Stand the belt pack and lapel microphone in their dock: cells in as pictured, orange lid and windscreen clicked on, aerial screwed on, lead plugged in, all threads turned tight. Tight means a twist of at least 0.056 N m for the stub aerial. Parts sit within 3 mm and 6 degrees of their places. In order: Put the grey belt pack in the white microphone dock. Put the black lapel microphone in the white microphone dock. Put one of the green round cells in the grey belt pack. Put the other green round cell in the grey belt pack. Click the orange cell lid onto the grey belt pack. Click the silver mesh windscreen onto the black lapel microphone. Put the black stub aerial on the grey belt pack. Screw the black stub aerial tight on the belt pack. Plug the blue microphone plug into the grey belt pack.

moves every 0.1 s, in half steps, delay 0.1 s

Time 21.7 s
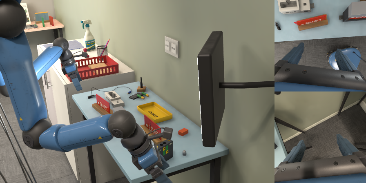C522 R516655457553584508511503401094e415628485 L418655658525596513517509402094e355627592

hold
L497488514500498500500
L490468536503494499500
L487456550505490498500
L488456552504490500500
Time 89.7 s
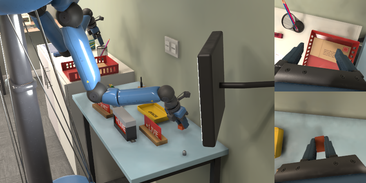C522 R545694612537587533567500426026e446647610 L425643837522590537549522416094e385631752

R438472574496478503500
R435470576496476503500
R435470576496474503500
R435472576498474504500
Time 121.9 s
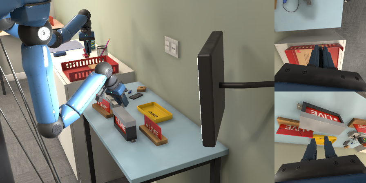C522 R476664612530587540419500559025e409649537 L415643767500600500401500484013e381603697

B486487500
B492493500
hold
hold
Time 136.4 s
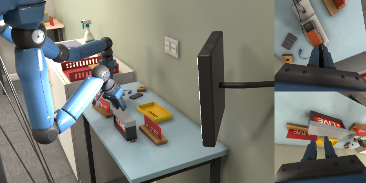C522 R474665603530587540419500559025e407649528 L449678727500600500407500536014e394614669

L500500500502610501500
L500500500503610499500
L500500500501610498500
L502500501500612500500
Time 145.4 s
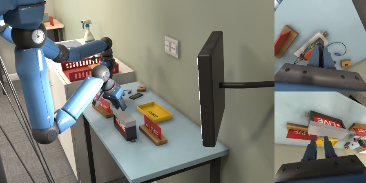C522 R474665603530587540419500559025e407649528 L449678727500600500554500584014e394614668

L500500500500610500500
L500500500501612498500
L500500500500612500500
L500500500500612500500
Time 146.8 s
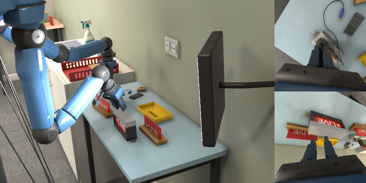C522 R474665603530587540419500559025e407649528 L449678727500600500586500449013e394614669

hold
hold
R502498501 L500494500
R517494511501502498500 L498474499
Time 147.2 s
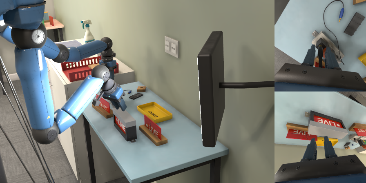C522 R474665603530587540419500559025e407649528 L449678727500600500585500448030e394614669

R532492521503504495500 L500452500
R539492525503504495500 L500442500
R540494528501504494500 L500440500
R540498528502504492500 L497440496
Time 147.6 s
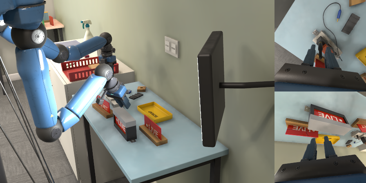C522 R480663607533585541420502560025e411649532 L449669727500600500585500448030e394614668

R540502526504504493500 L494442494504498497500
R539504525503506495500 L485454490508498493500
R532506521503504495500 L473466483510498490500
R518502512502502496500 L467472480511498488500
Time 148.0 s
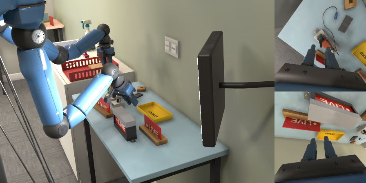C522 R489664614539583541423504564025e416648538 L447656725504600505586499449030e391620665

R505500503 L467474478513498489500
L465476477514498487500
L465480477514498487500
L465484477514498487500
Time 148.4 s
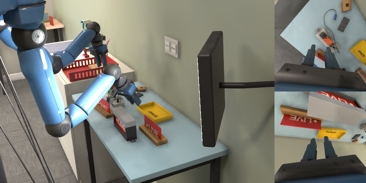C522 R491664615540582541423505564025e417648538 L440651721513598514586496450030e384628660

L468488479513498489500
L482494488508500493500
hold
hold
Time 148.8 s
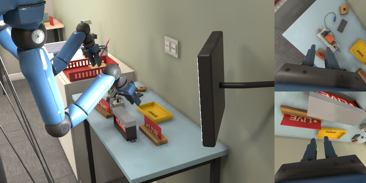C522 R491664615540582541423505564025e417648538 L434649717521595523586493450030e377635653

hold
hold
hold
hold
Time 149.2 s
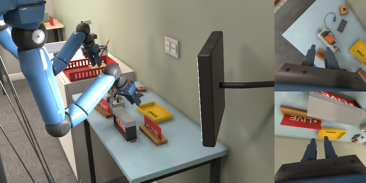C522 R491664615540582541423505564025e417648538 L434649717520595523586493450030e377635653

R498498499 L500500500
hold
hold
hold
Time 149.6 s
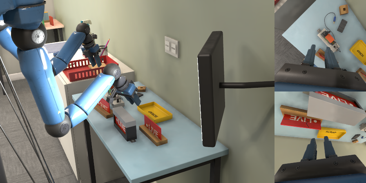C522 R491664615540582541423505564025e417648538 L434649717520595523586493450030e377635653

B501500500
B505500500
B511501500
B517502500
B522503500
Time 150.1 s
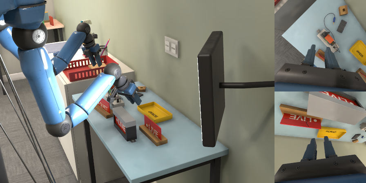C522 R492664615540582541423505564025e418648539 L435648718521595523586493450030e379635654

B526503500
B529503500
B532503500
B534504500
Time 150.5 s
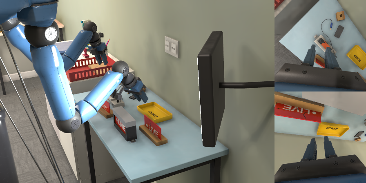C522 R501664623540582541423505564025e426648547 L444649726520595523586493450030e387635662

B534504500
L502502501 B534504500
B534504500
B532504500
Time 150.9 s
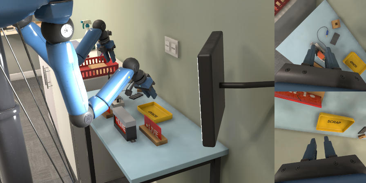C522 R513664635540582541423505564025e441648559 L457649737520595523586493450030e401635674

B529503500
B525503500
B521502500
B517502500
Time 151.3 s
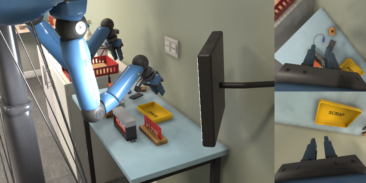C522 R522664642539582541423505564025e448648566 L466649745520595522586493450030e408635680

B512501500
hold
hold
hold
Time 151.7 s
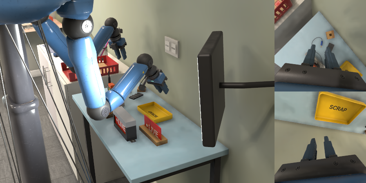C522 R526664646539582541423505564025e452648569 L470649748520595522586493450030e412635684

hold
hold
hold
hold
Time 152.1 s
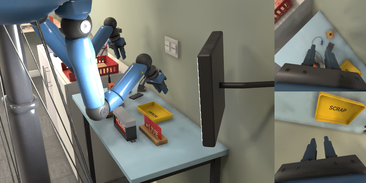C522 R525664645540582541423505564025e451648569 L469649748521595523586493450030e412635684

hold
hold
L499502497500500500495
L504522497494500503500
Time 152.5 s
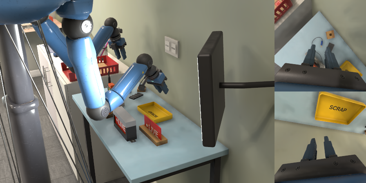C522 R526664646540582541423505564025e451648569 L469649748520595523586493450030e412635684

L509542496488500510500
L514552496487498511500
L514554496485498510500
L510552494486500509500
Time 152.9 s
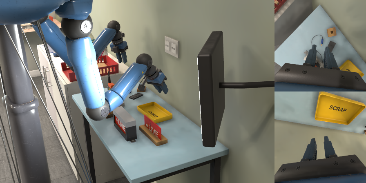C522 R526664646540582541423505564025e451648569 L471657747515598516587495451025e414634685

L510552494488500510500
L508554493488500510500
L509552496489498508500
L509554496489498508500
